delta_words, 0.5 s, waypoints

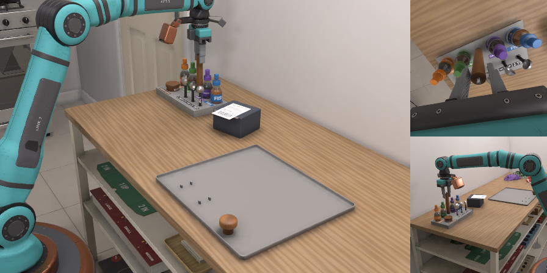R -19 515 1723, 0 100 0, 39 0 -92, 33. Base. Camera 680, 0 44 90, 100 0 0

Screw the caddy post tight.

R right 0 cw 24 close 11
